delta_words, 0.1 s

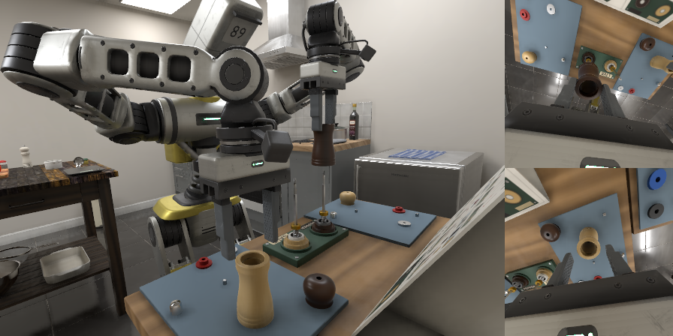R -10 161 331, 0 100 -1, -80 0 -60, 61. L 153 22 581, 0 100 0, -69 0 -73, 46. Base. Camera 284, -1 19 98, 100 5 0

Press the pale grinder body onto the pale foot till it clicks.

R right 2 down 17 near 1 L right 1 down 15 near 1 close 10 B500500500
